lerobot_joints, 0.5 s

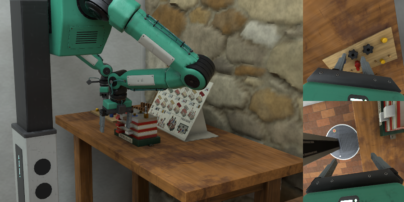R joints 48 32 -116 130 -153 72 22, 198 -64 946, -1 19 -98, 100 0 -1, 110. L joints 37 68 -78 80 75 -51 159, 459 556 877, 0 0 -100, 59 81 0, 47. Torso joints 897. Base. Camera -639 -1700 1457, 51 83 -21, 85 -53 0
{"right_j1.pos": 47.7, "right_j2.pos": 32.1, "right_j3.pos": -116.3, "right_j4.pos": 130.1, "right_j5.pos": -153.0, "right_j6.pos": 72.4, "right_j7.pos": 22.0, "right_grip.pos": 100, "left_j1.pos": 37.4, "left_j2.pos": 67.5, "left_j3.pos": -77.6, "left_j4.pos": 80.0, "left_j5.pos": 75.3, "left_j6.pos": -50.8, "left_j7.pos": 159.5, "left_grip.pos": 43, "t1.pos": 897.0, "forward.pos": 0.0, "left.pos": 0.0, "turn_left.pos": 0.0}

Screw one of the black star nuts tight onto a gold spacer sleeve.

{"right_j1.pos": 47.7, "right_j2.pos": 32.1, "right_j3.pos": -116.3, "right_j4.pos": 130.1, "right_j5.pos": -153.0, "right_j6.pos": 72.5, "right_j7.pos": 22.0, "right_grip.pos": 100, "left_j1.pos": 35.8, "left_j2.pos": 64.5, "left_j3.pos": -77.7, "left_j4.pos": 76.1, "left_j5.pos": 74.3, "left_j6.pos": -48.6, "left_j7.pos": 159.7, "left_grip.pos": 43, "t1.pos": 897.0, "forward.pos": 0.0, "left.pos": 0.2, "turn_left.pos": 0.0}
